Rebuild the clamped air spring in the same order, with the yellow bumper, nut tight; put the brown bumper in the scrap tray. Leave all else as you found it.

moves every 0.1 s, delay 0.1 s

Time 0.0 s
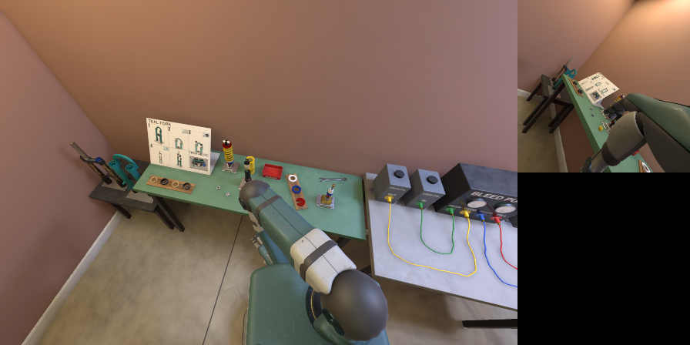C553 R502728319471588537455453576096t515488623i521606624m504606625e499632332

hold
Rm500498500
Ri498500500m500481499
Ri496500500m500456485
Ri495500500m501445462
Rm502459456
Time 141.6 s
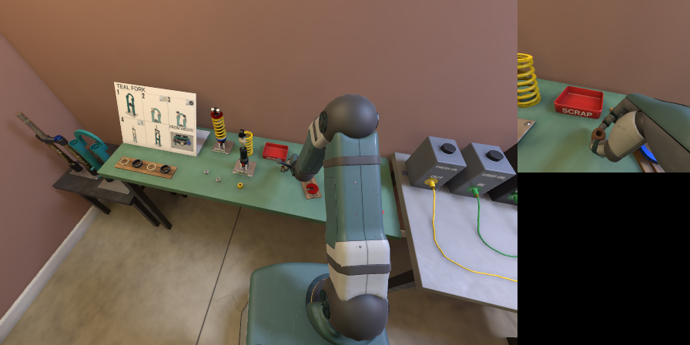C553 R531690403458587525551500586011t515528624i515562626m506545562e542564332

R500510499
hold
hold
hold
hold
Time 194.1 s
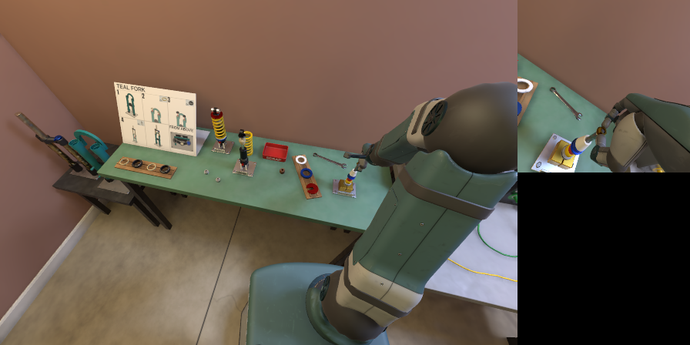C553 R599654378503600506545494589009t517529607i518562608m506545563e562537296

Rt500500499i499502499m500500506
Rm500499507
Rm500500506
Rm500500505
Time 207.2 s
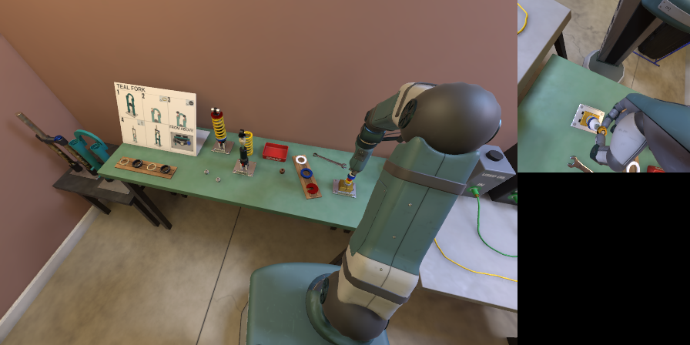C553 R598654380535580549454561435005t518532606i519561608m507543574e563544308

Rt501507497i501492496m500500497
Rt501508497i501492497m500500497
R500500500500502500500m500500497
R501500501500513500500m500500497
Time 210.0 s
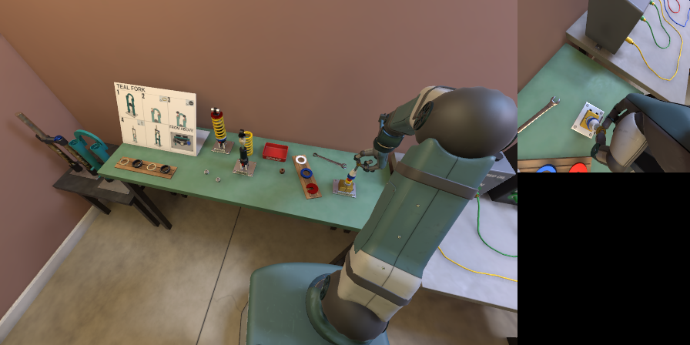C553 R597654379453580538563560451004t518533607i518559607m507544563e568544306

R497501500500552501500
R497501501499552501500
R497501502499550501500
R498501502500543500500i501495499m500501500
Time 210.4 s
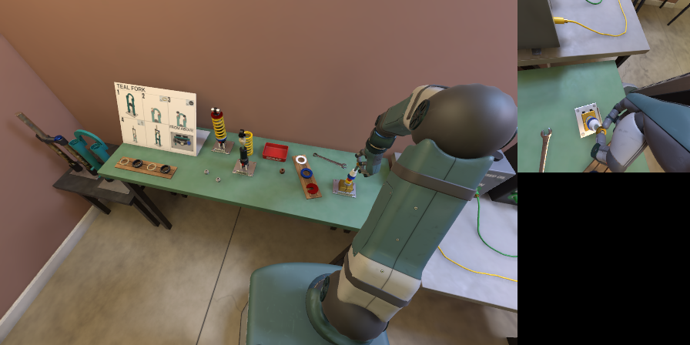C553 R597654380491580560512560421004t518533607i518559607m507544563e565542306

R499501502500533500500
R500501502500518500500
R500501501500506500500
hold
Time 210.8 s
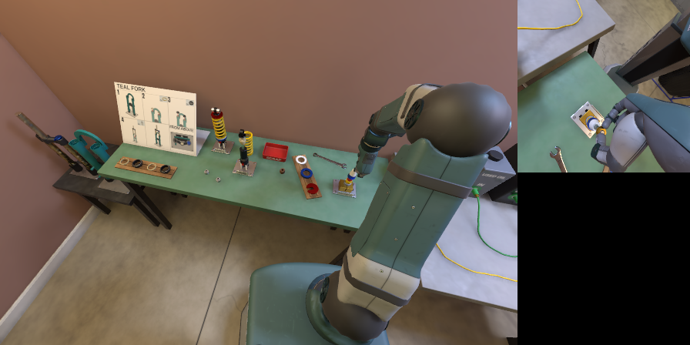C553 R598654380510579560487561422004t518533607i519559607m507545563e564543306

hold
Rt501504497i500497499
Rt499500500i500499500
Rt500497500i500502500
Rt500495500i500504500
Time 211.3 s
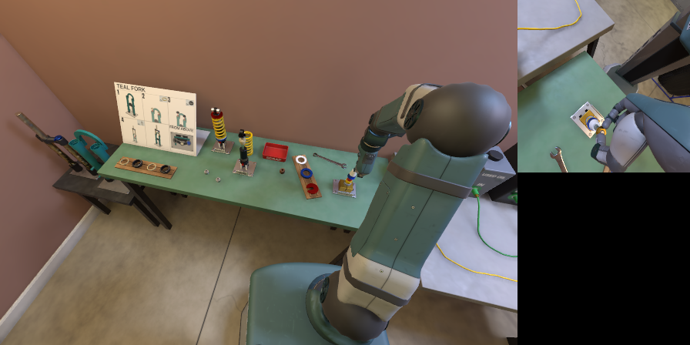C553 R598654380510580560487561422005t517533607i519559607m507545563e564543306

hold
Rt500498500
R501499500500493500500i499502501m500499504
R501500500500481500500t500501500m500498507
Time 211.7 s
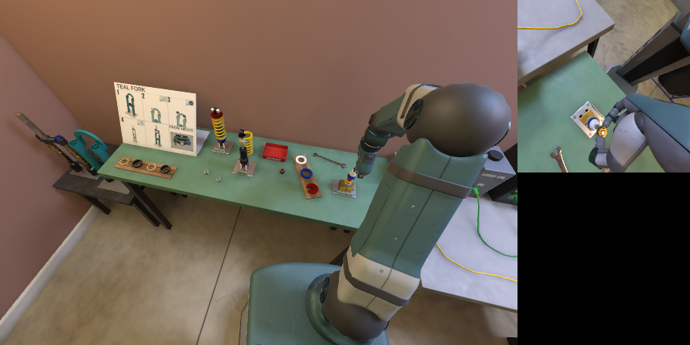C553 R598655380509580560488561421011t517528607i519563607m507545563e564543306

R502500499500468500500m500498507
R502500499500457500500i500501500m500500506
R503500500500451500500m500500505
R503500500500449500500
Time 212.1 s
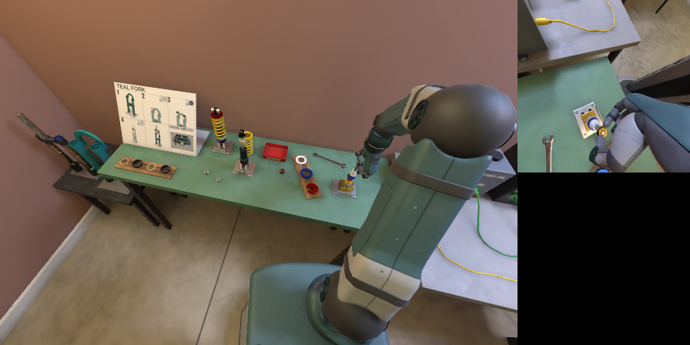C553 R597655380479580556529560426010t517529607i518564607m507543571e566543306

R503500500500448500500
R502500501500447500500
R502500502500447500500
R502500502500447500500
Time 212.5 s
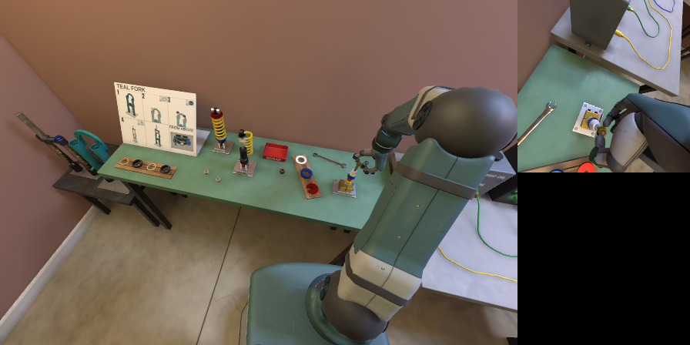C553 R597655379445580525573560467010t517529607i518564607m507543574e569545308

R501500502500446500500
R500500502500445500500
R500500503501444500500
R500500503501444500500
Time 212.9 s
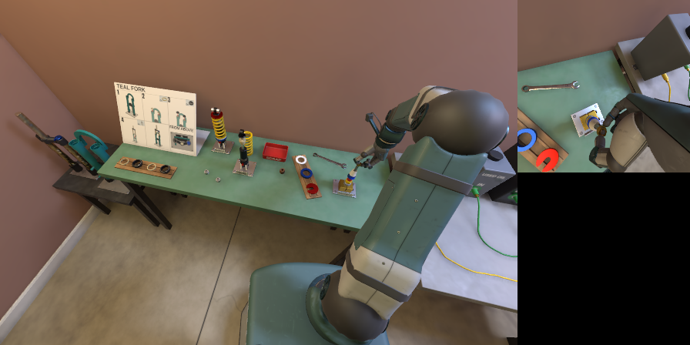C553 R598655378444580477574560530010t517529607i518564607m507543574e571549312

R499499502500443500500
R499500502500443500500
R499500503500443500500
R497500502500442500500
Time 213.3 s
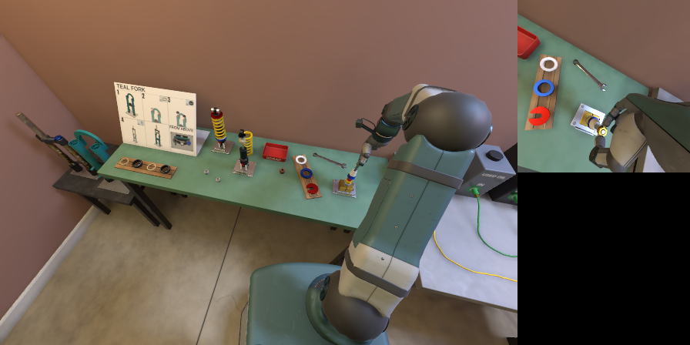C553 R599655377480580443526560576010t517529607i518564607m507543574e571551316

R497500501500442500500
R497500500500442500500
R497500499500442500500
R498500499500442500500
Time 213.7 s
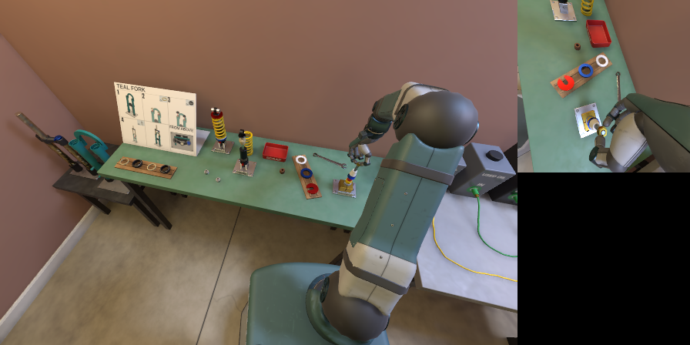C553 R599655378531580448460560569010t517529607i518564607m507543574e568551316

R498500499500443500500
R498500499500443500500
R498500498500444500500
R498500497500445500500
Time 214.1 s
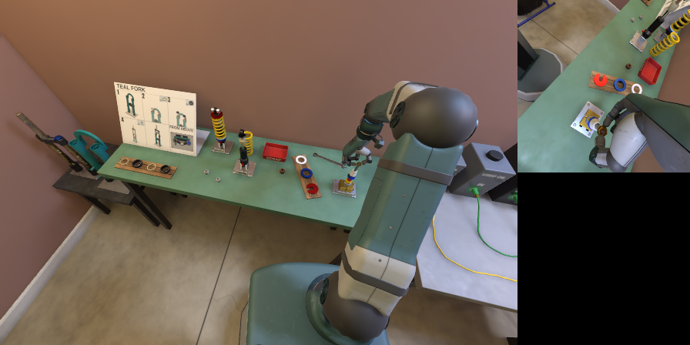C553 R600655379559580490422560515010t517529607i518564607m507543574e565548314

R499499497500445500500
R500499497500446500500
R501500498500451500500
R501500499500460500500
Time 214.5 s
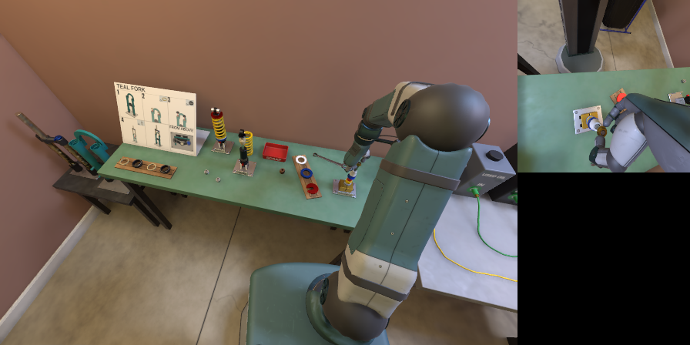C553 R599655380549579536435561454010t517529607i518564607m507543574e563544309

R500500499499473500500
R500500499500488500500
R500500500
hold
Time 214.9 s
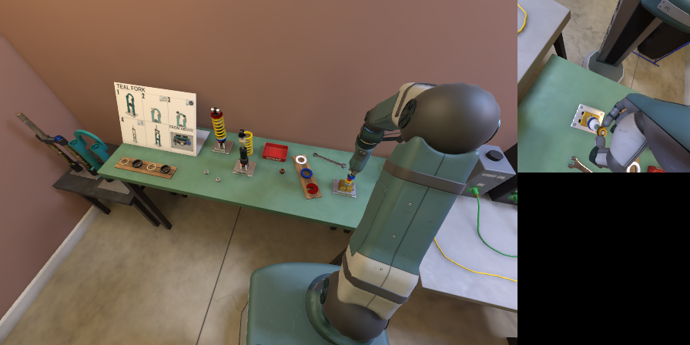C553 R598655380535579549454561435010t517529607i518564607m507543574e563544308

hold
Rt500505499i500495500
hold
Rt500505500
Rt500501500i500501500
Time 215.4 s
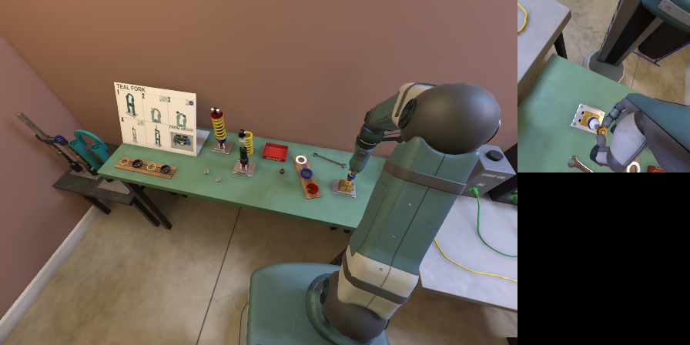C553 R598655380535579549454561436005t517533607i518561608m507543574e563544308

Rt500500499i500497499
Rt501501498i501496498m500500498
Ri501495498m500500497
Rt501503499i501495498m500500497
R500500501500507500500m500500497
R500500501500519500500t500504498i501495498m500500497
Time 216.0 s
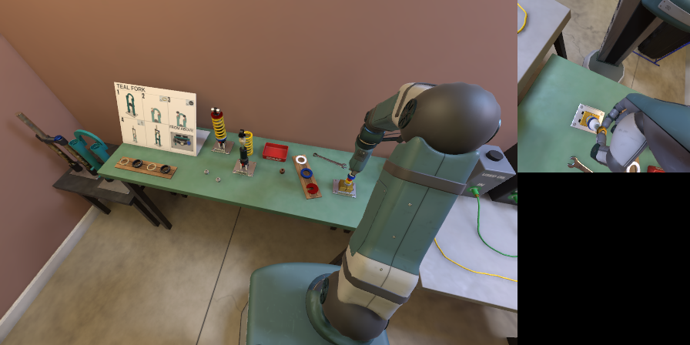C553 R598655380536579549453561436004t518533606i518560607m507543571e563544308

R500500502500533500500t500505498i501494498m500500497
R501500503500545501500t501506498m500500497
R501500503500552501500t501506497i501493497
R502501503500555501500t502507497m500501498
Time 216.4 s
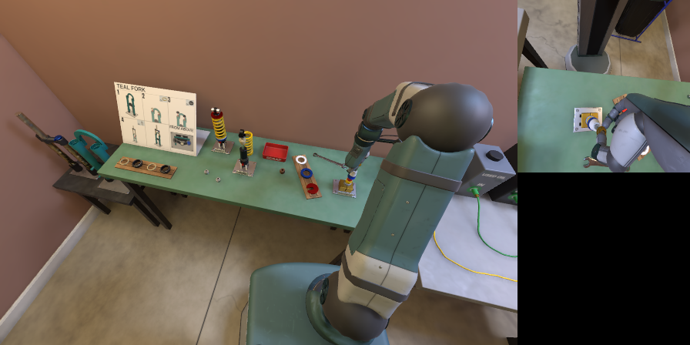C553 R599654380556580524427561469003t517533606i519559607m507543567e564546312

R503501503500556500500
R503501502500557500500t502508496i501493498m500501498
R504501501500557500500
R504501500500557500500m500501498
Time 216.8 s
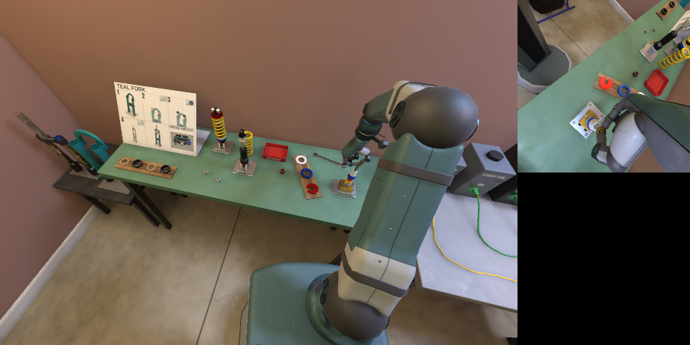C553 R599654379555580475428560534004t517533607i518559607m507544565e566550315

R504501500500558500500
R504501499500559500500
R504501498500559500500
R503501497500559500500
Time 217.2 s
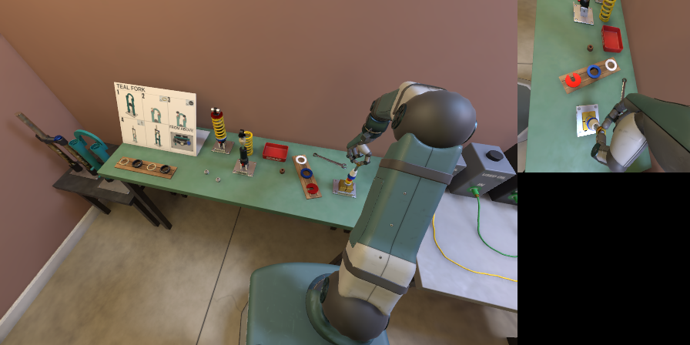C553 R599655378517580442478560577004t518533607i518559607m507545563e570552316

R503501496500559500500
R502501496500559500500
R501501495500558500500
R500501495500558500500
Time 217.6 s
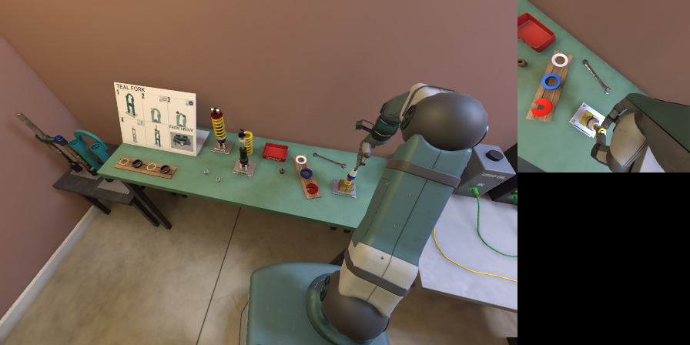C553 R599655378467580450544560567004t518533607i518559607m507545563e571550314

R499501496500557500500
R498501496500556500500
R498501496500556500500
R497501497500555500500
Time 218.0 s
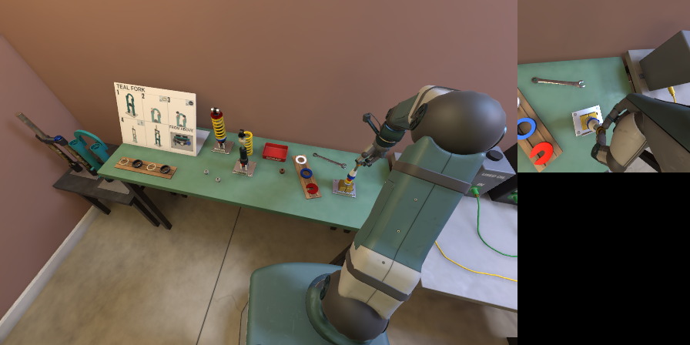C553 R598655378441580492579560512004t518533607i518558607m507545563e570547309

R497501498500554500500
R496501499500554501500t501509495m500500499
R496501499500553501500
R496501500500553501500
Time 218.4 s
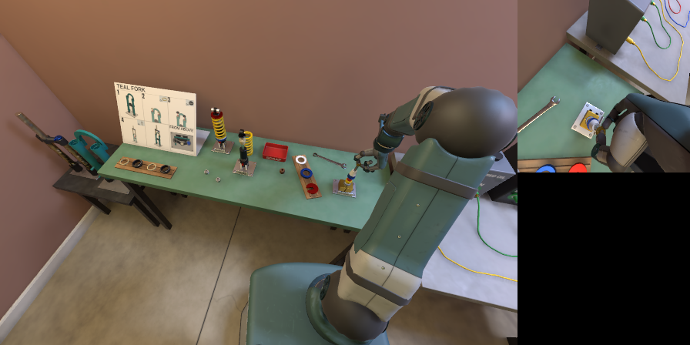C553 R597655379453580538563560451004t517533607i518558607m507545563e567543306

R496501501499552501500
R497501502499552501500
R497501502500547500500
R498501502500539500500
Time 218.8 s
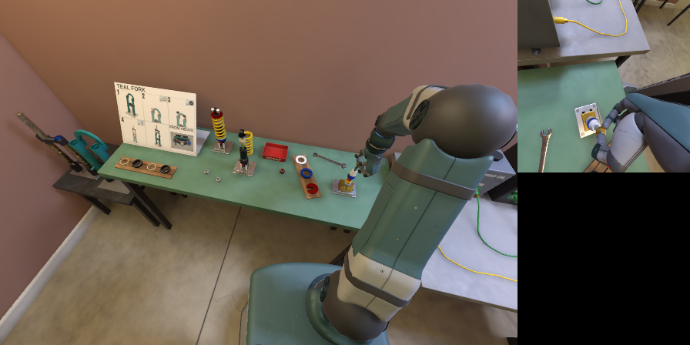C553 R598655380491580560512560421004t517533607i518559607m507545563e565542306

R499501502500526500500
R500501502500512500500
hold
hold
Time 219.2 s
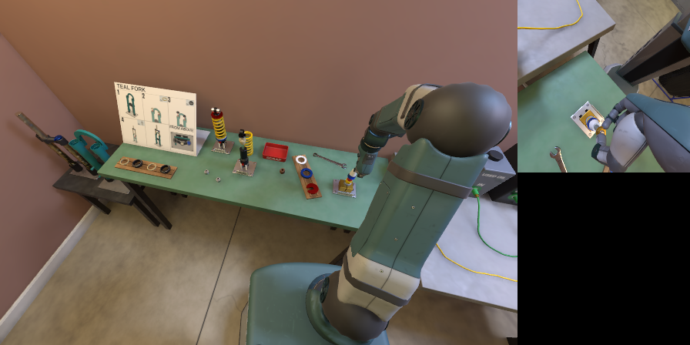C553 R598655380510579560487561422004t517533607i518558607m507545563e564543307

R500500500
hold
hold
Rt502509494i501494499
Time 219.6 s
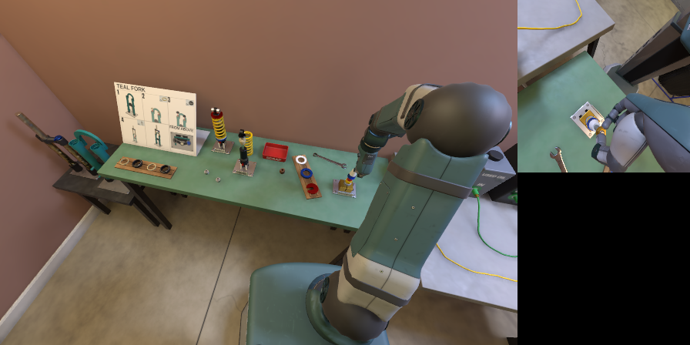C553 R598655380510579560487561422004t517533607i518558607m507545563e564542306

Rt502508496i501495499
R501501501t501503498i500498499
R501501502t500499500i500501500
Rt500497500i500503500
Rt500495500i500504500
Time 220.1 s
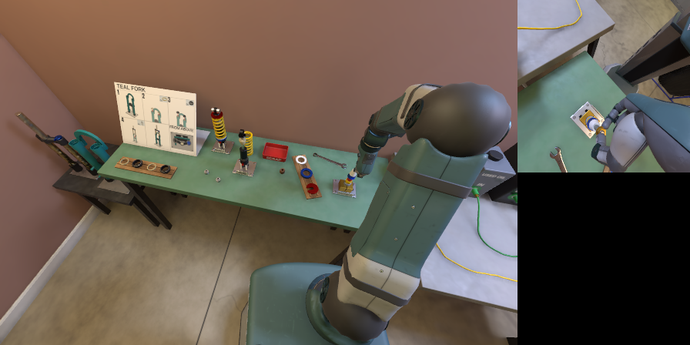C553 R598655380510579560487561422005t517533607i518559607m507545563e564543307

hold
Rt500498500
hold
Ri499501500m500499503
R501500499500490500500t500501500i499501501m500498507
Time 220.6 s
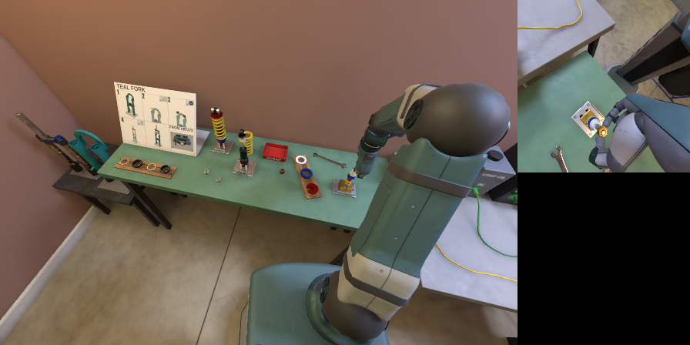C553 R598655380510579560487561422011t517528607i518563607m507545563e564543307

R501500499500477500500m500498507
R502500499500464500500i500501501m499499507
R503500499500455500500m499500505
R503500500500450500500
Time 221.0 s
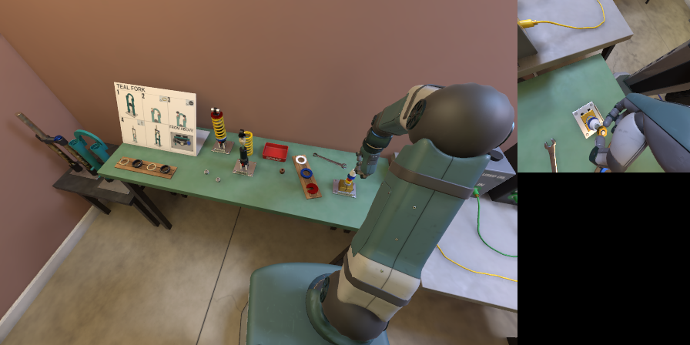C553 R598655380486580559519561423010t517529607i518564608m506543571e566543306

R502500500500449500500
R502500500500448500500m500501501
R502500501500447500500
R502500502500447500500
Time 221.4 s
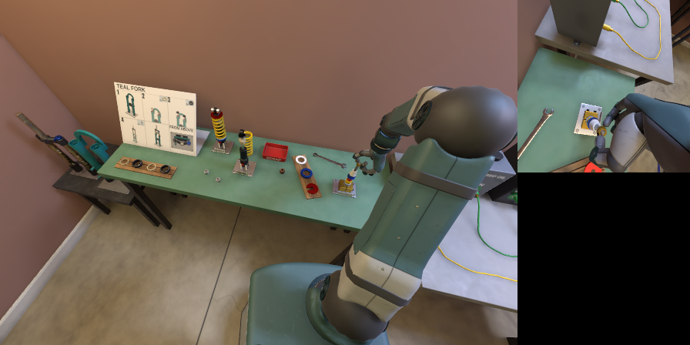C553 R597655379449580533567560457010t517529607i518565608m506543574e569545307

R502500502500446500500
R501500503500446500500
R501500503500445500500
R500500503500444500500
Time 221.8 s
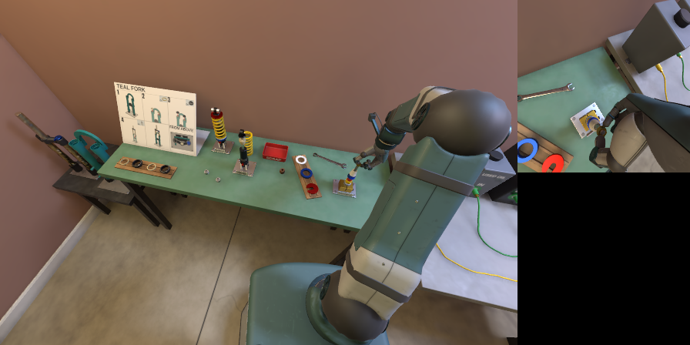C553 R597655378441580486578560518010t517529607i518565608m506544574e571548311

R499500502501443500500
R499500502501443500500
R499500502500443500500
R498500502500442500500
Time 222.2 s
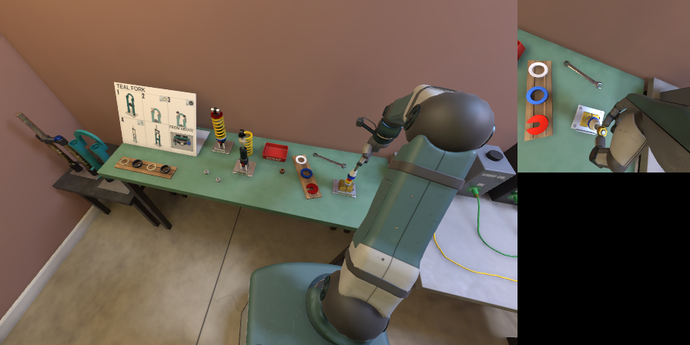C553 R599655377472580447538560571010t517529607i518565608m506544574e571551315

R497500502500442500500
R497499501500442500500
R497500500500441500500
R498500499500442500500
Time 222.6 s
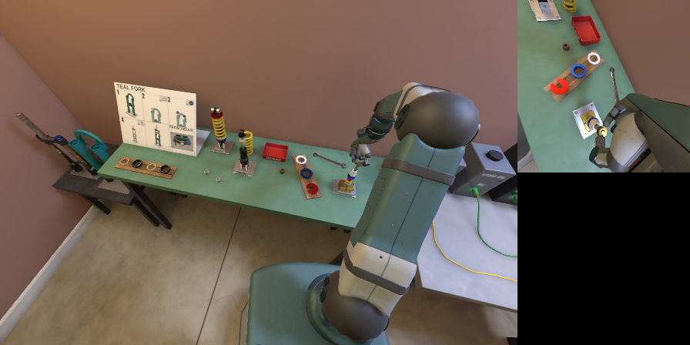C553 R599655378523580444470560574010t517529607i518565608m506544574e568551316

R498500499500442500500
R498500499500443500500
R498499499500444500500
R498500498500444500500
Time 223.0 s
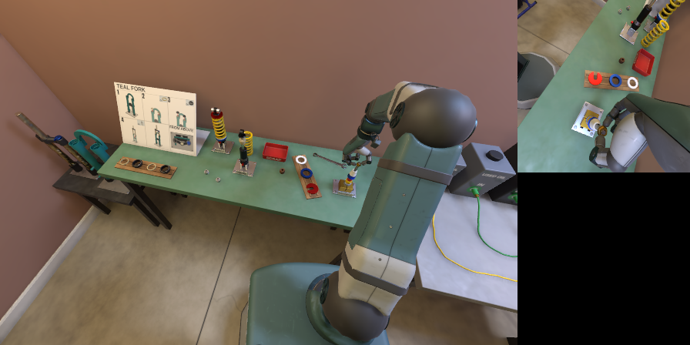C553 R600655379557580481425560526010t517529607i518565608m506544574e565548314

R499500497500444500500
R499500497499446500500
R500500497500447500500
R500500498500454500500
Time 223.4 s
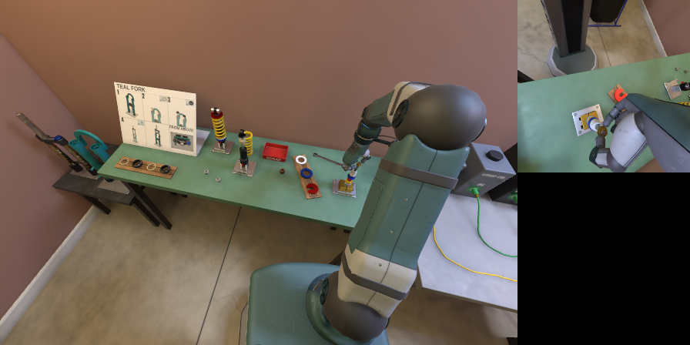C553 R599655380553580529430560463010t517529607i518565608m506544574e564545310

R500499498500463500500
R500500499500478500500
R501500500500492500500
hold
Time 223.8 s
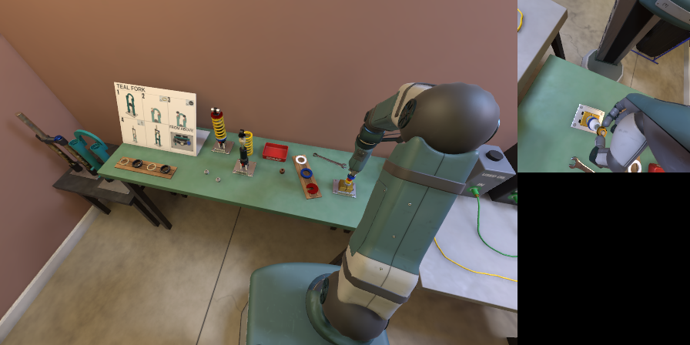C553 R598655380535580549453561436010t517529607i518565608m506544574e563544308

R500500500
Rt500504500i500496500
Rt500505500i500495500
Ri500494500
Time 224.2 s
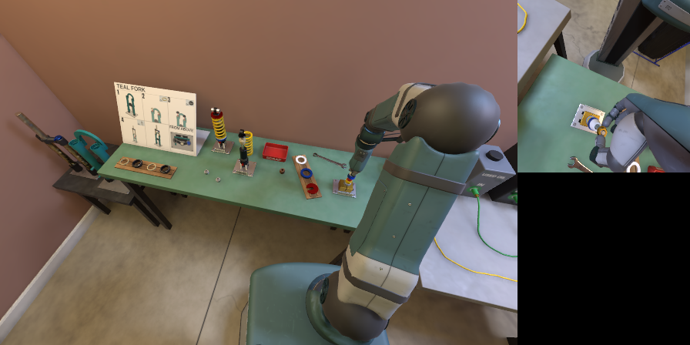C553 R598655380535580549453561436006t517532607i518562608m506544574e563544308

Rt500500499i500499499
Rt501501498i501497497
Rt501504497i501494496m500500497
Rt501507497i502492496
Ri501493497m500500497
Rt501508497i501492498m500500497
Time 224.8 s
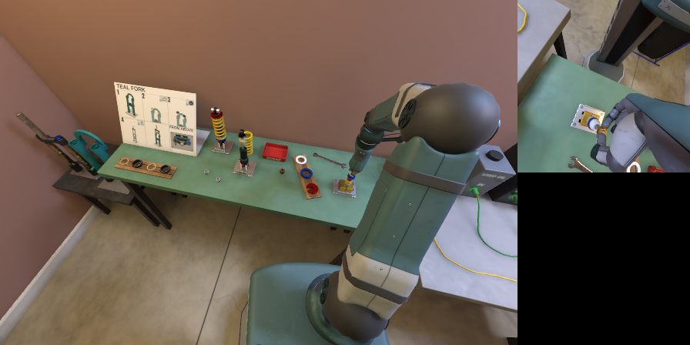C553 R598655380535580549453561436004t518533606i519559607m506544571e563544308

R500500502500510500500t501508496m500500497
R500500503500524500500m500500497
R500501504500538500500t501509495m500500497
R501501504500548500500
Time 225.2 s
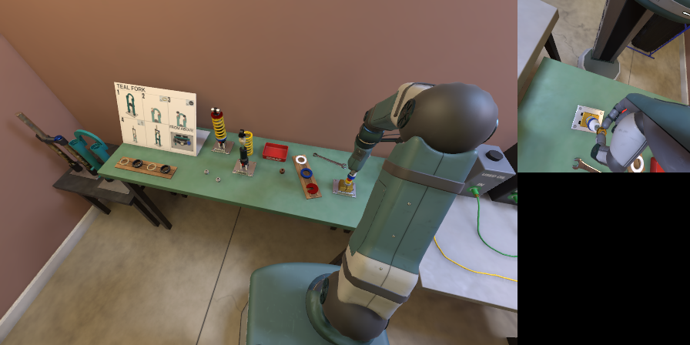C553 R599655380546580539439561448004t518533607i518559607m506544568e563545310

R502501504500553500500m500500497
R502501504500555500500
R503501504500556500500
R504501503500557500500m500501498
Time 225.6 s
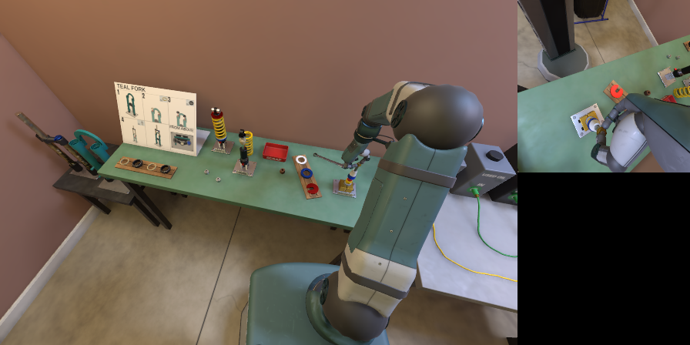C553 R599655379560580496420560506004t517533607i518559607m506544564e565548314

R505501502501557500500
R505501501501558500500
R505501500500558500500
R505501499500559500500
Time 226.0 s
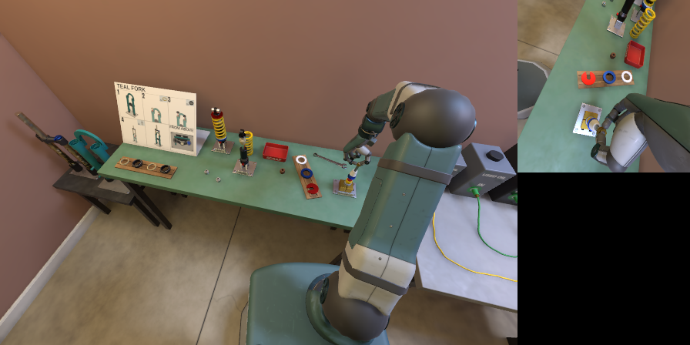C553 R599655378537580452452560564004t518533607i518559607m506545563e568551316

R505501498500559500500
R505501497500559500500
R504501496500559500500
R503501495500559500500
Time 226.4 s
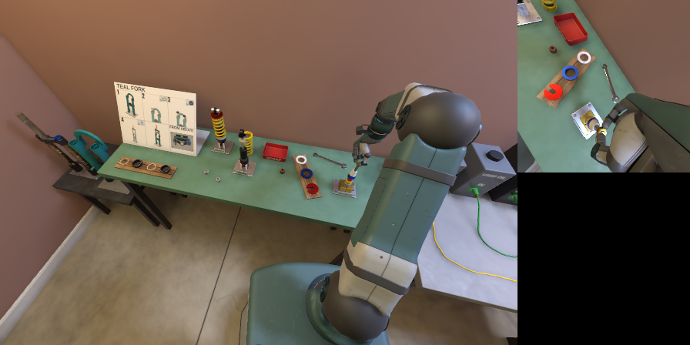C553 R599655378487580441518560578004t518533607i518559607m506545563e571551315

R502501495500558500500
R501501495500557500500
R500501495500557500500
R499501495500557500500
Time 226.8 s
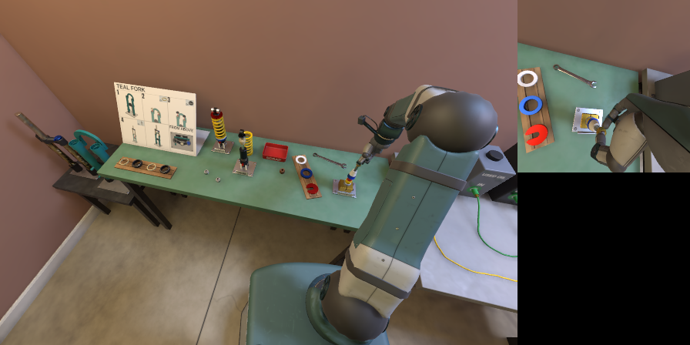C553 R598655378447580472570560539004t518533607i518559607m506545563e571548311

R498501496500556500500
R497501496500555501500
R497501497500554501500
R496501498499553501500
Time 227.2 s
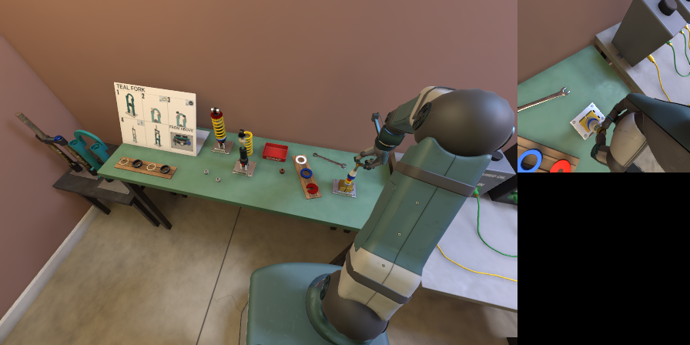C553 R597655379443580520576560475004t518533607i518559607m506545563e569545307

R496501498499553501500
R496501499500553500500
R496501500500552500500t501509494i501494498
R496501501500551500500
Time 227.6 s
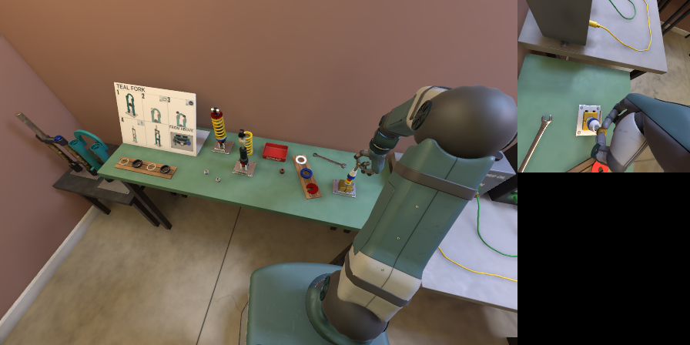C553 R598655379474580555536561429004t517533607i518559607m506545563e566543306

R497501502500544501500
R497501502500535500500
R498501502499522500500
hold
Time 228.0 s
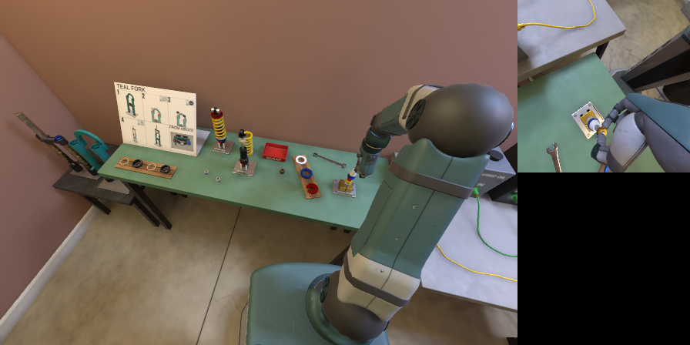C553 R598655380508579560490561421004t518533607i518559607m506545563e564543307

R500501502500502500500
hold
R500500500
hold
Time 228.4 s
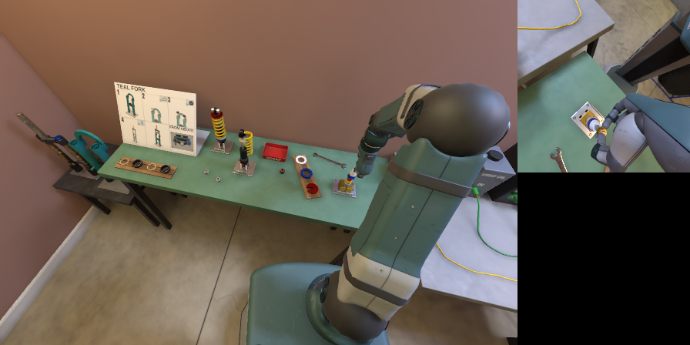C553 R598655380511580560486561422004t517533607i518559607m506545563e564543307

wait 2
Ri501495499
R500500501t500504497i500497499
R500501502t500499500i499500500
Rt500497500i500502500
Rt500495502i500504500
